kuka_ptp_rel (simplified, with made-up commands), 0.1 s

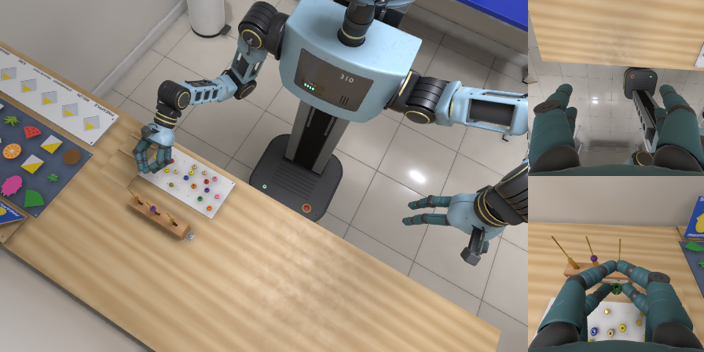R joints -4 10 23 130 27 -74 78, 509 -357 173, 84 2 -54, 3 -100 0, 0, tips 19 -6 130, 19 8 130, -19 15 131, -19 -14 131. L joints 164 52 -137 89 128 -110 116, 404 341 456, 0 0 -100, 0 -100 0, 112, tips 19 66 131, 19 -66 131, -19 -66 131, -19 66 131. Torso joints 708. Base. Camera 716 68 1078, -36 -12 -93, -47 88 6

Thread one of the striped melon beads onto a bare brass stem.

R: PTP_REL {A1 4.04, A2 0.65, A3 -1.64, A4 -2.65, A5 -2.09, A6 -1.56, A7 1.56}
